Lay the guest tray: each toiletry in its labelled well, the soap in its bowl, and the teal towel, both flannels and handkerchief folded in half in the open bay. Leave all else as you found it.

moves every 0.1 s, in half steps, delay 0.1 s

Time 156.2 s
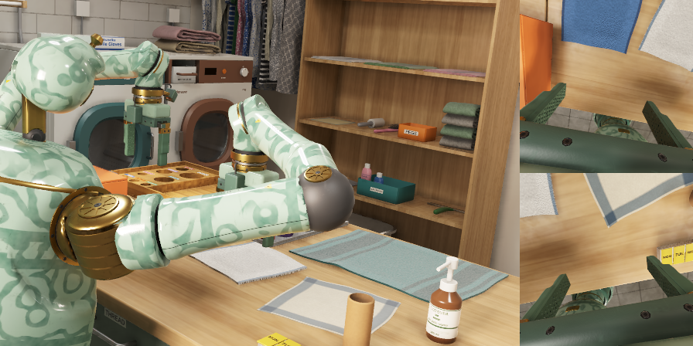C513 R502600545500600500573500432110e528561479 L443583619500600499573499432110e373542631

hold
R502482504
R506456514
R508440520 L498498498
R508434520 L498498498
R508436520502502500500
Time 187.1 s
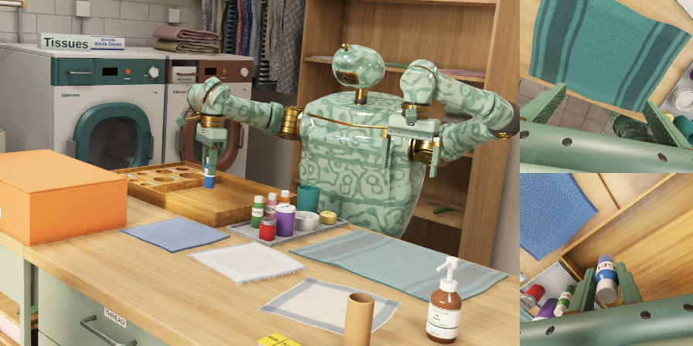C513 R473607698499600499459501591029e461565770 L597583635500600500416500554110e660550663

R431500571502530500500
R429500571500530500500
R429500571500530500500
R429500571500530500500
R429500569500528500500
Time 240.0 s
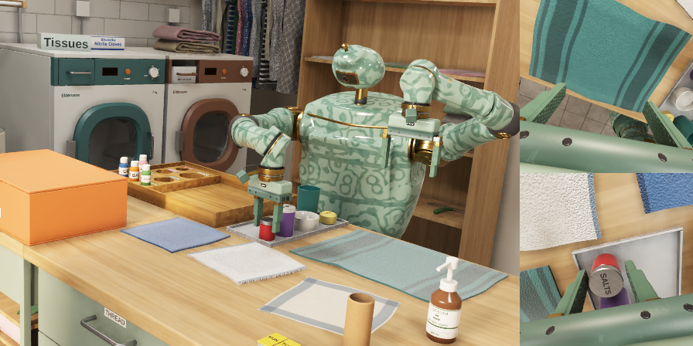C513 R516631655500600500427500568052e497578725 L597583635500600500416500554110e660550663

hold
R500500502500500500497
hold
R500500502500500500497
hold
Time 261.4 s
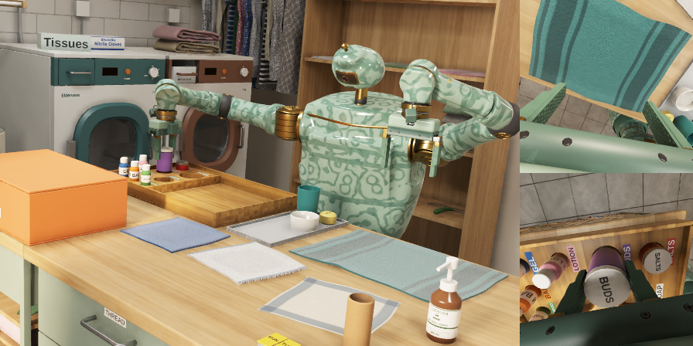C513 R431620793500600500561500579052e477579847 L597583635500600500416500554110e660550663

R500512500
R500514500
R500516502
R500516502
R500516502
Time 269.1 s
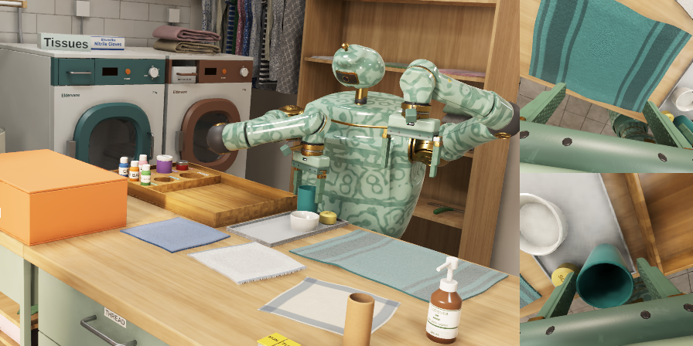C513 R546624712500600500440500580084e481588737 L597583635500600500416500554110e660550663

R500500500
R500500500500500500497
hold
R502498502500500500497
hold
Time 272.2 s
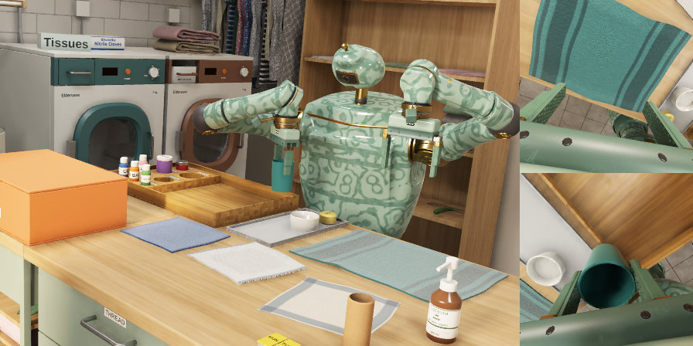C513 R523607718501600500467500594064e466577755 L597583635500600500416500554110e660550663

R398496537500526502500
R400496539500526500500
R406496539500526500500
R412498539500526502500
R418498539500526502500
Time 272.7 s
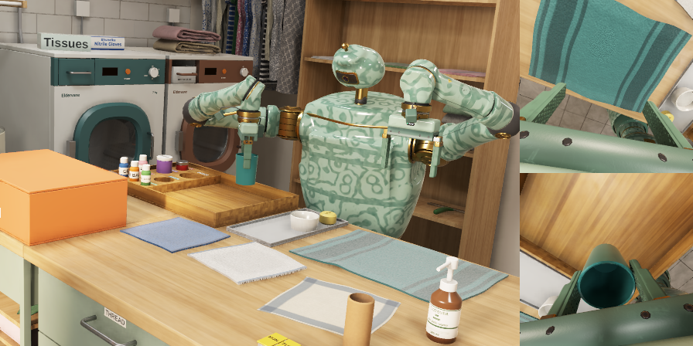C513 R497606728501600500490500600064e457576784 L597583635500600500416500554110e660550663

R422500539500526502500
R420500543500526500500
R418500545500526500500
R418498547500528500500
R420500547502528502500
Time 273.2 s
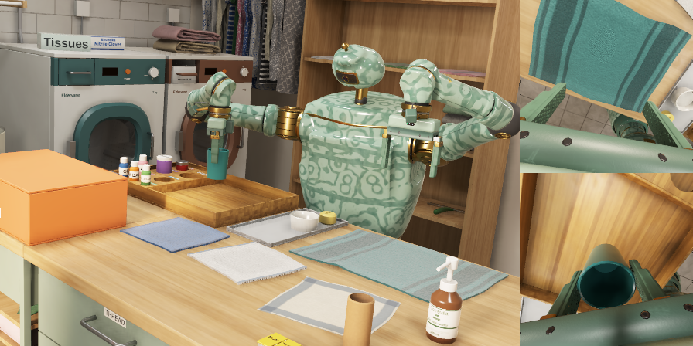C513 R475607739501600499514501599064e457576805 L597583635500600500416500554110e660550663

R422500547500526502500
R424500547500526502500
R426500547500528500500
R430500545500528500500
R436502541500526502500
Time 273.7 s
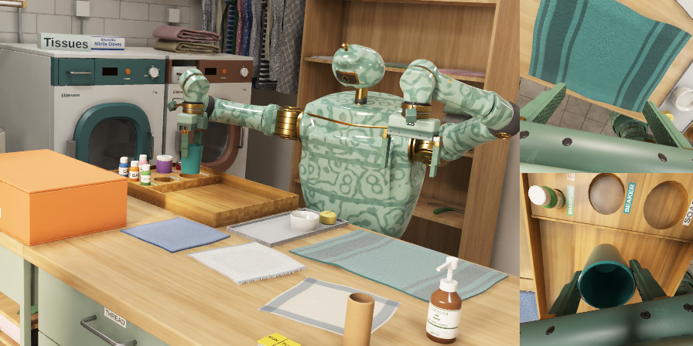C513 R455607752501600499538500592064e460577820 L597583635500600500416500554110e660550663

R442502538502526502500
R450504534502522500500
R458508530500518500500
R464520526500512502500
R470528522500508502500
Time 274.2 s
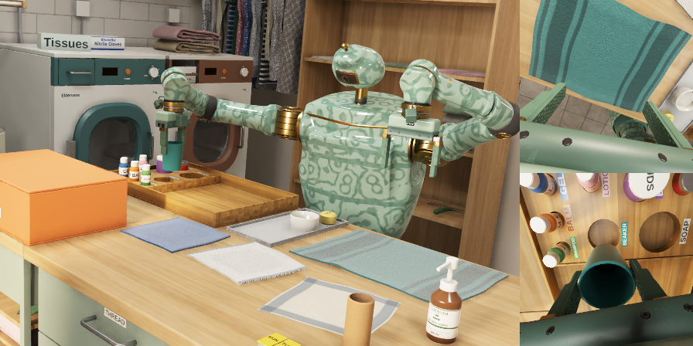C513 R440608761501600500557500582064e463578826 L597583635500600500416500554110e660550663

R478528516500506500500
R486522512500504500500
R494512506
hold
R500498500
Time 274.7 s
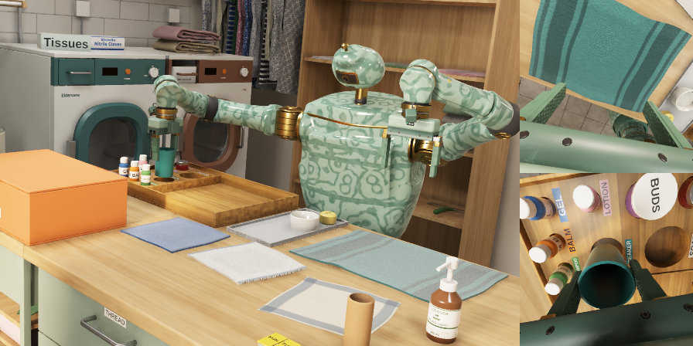C513 R435614765500600500561500579064e464579829 L597583635500600500416500554110e660550663

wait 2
R502502504
R504506506
R504506506
R502504502
R500506500
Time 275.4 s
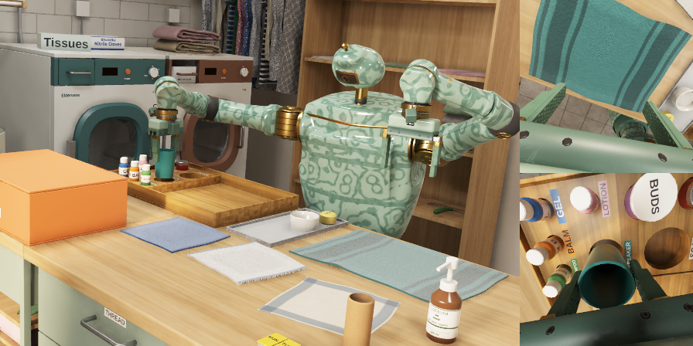C513 R435615766500600500561500579064e464579830 L597583635500600500416500554110e660550663

R500508500
R502512502
R502514502
R500516500
R500516500
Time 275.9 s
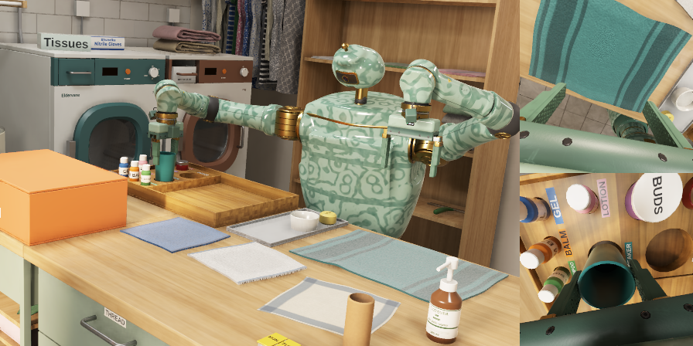C513 R435618766500600500561500579064e465579830 L597583635500600500416500554110e660550663

R500516500
R502516502
hold
hold
R500498500
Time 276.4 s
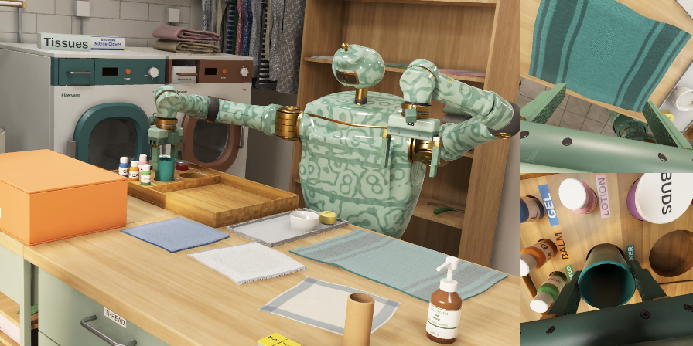C513 R435622766500600500561500579064e465580831 L597583635500600500416500554110e660550663

hold
R500500500500502500522
hold
hold
hold
hold
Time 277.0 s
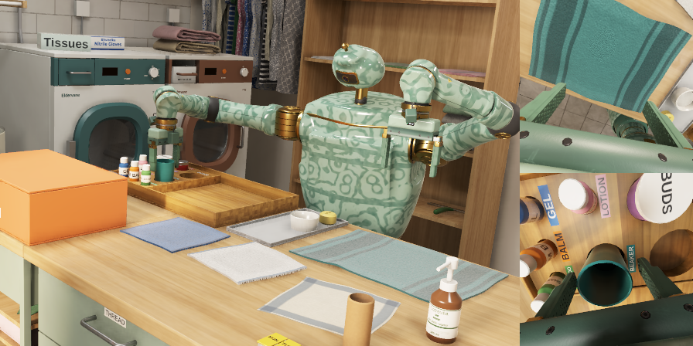C513 R435623766500600500562500579086e465580831 L597583635500600500416500554110e660550663

hold
R502474502
R502448502500498500500
R502430500
R502430500500496500500
R506452496500488500500
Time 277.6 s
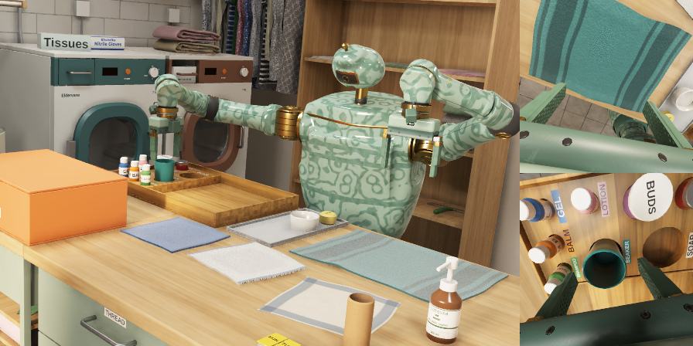C513 R435612766500600500561500579086e464579829 L597583635500600500416500554110e660550663

R514480492500480500500
R526496482500472500500
R540500472500468500500
R556500458500468502500
R568500449500468502500
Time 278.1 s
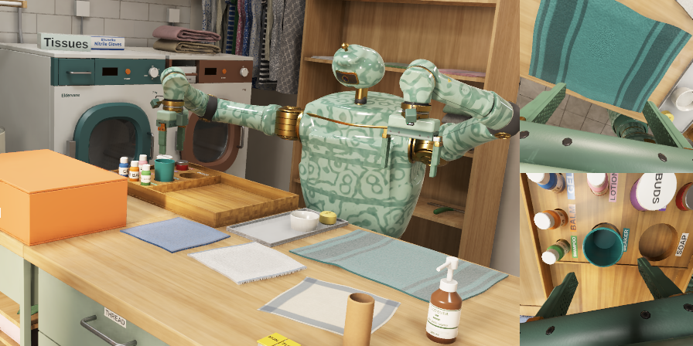C513 R442607761500600500542500591086e463578826 L597583635500600500416500554110e660550663

R576500443500466500500
R583500439500468498500
R589498433500468498500
R591498431500468500500
R591498433500466500500
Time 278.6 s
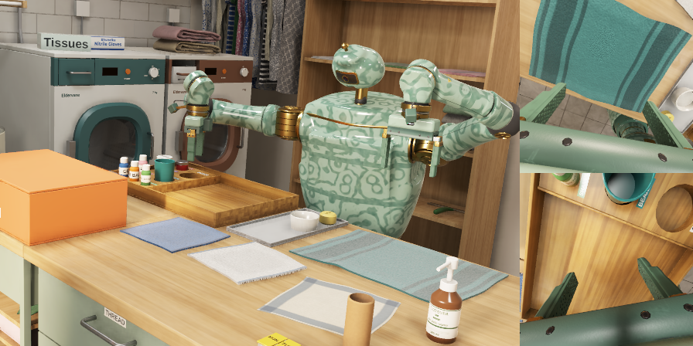C513 R463608745500600500514500599086e459578815 L597583635500600500416500554110e660550663

R589500433500466500500
R585498437500468500500
R578498441500472498500
R576500445500474498500
R572502447500478500500
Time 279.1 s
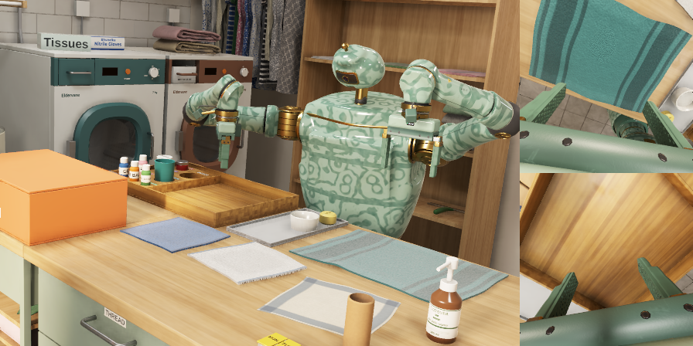C513 R485608728499600500485499599086e456577792 L597583635500600500416500554110e660550663

R572504447498478500500
R572504447498478498500
R572506447500480498500
R572506447500480500500
R574508445498478500500e535504416
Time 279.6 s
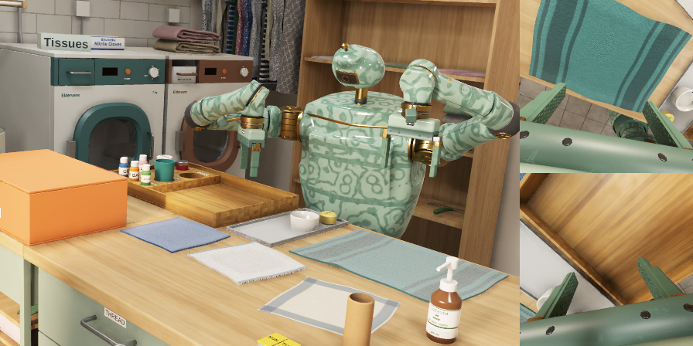C513 R504609714500600501466499594086e460577769 L597583635500600500416500554110e660550663

R574508447498478500500e539506420
R574510447500478500500e545508420
R574510447500480500500
R574512447498480498500
R574512445498478498500
